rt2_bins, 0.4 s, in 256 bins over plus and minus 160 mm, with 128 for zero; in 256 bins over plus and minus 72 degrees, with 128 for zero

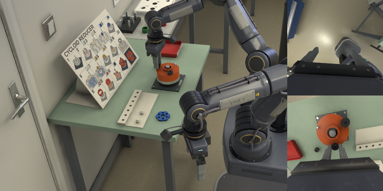R 518 -192 97, 0 0 -100, 9 100 0, 23. L 202 460 200, 0 0 -100, 47 -88 0, 110. Base. Camera -10 1367 1186, 29 -74 -61, -95 -30 -9

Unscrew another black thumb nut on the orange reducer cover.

0 128 128 128 128 128 128 166 128 128 128 128 128 128 0 128 128 128
